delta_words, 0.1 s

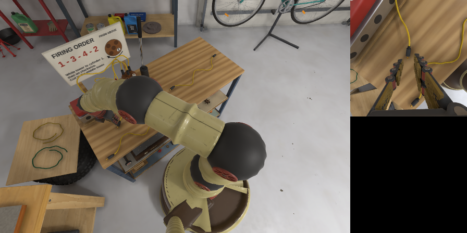R -359 835 427, -1 98 21, 99 4 -16, 26. Base. Camera 956, 0 88 48, 100 0 0

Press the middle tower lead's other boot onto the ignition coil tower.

R left 2 down 5 near 5 tipaway 2 ccw 6 tipright 2 B500500500
